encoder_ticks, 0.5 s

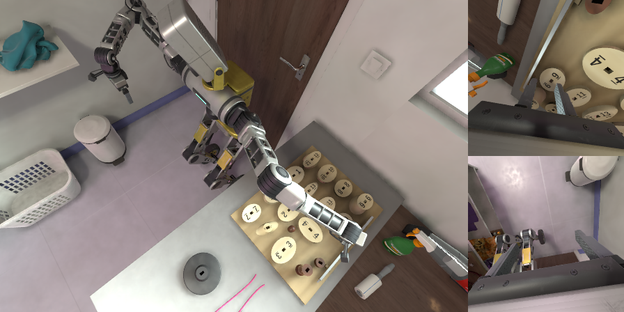R joints -11 112 19 124 -68 84 -142, 327 -332 962, 0 0 -100, 0 -100 0, 110. L joints 127 52 90 66 35 52 -84, 1 781 928, -42 24 -88, 25 -90 -36, 36. Torso joints 327. Base. Camera 477 542 1827, -35 -30 -89, -75 66 8
1925,3321,2267,3456,1275,3005,437,110,3496,2640,3068,2802,2446,2641,1089,36,327,0,0,2048

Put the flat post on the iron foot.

1924,3322,2267,3456,1275,3005,437,110,3397,2683,3158,2751,2392,2531,1044,26,327,0,0,2048
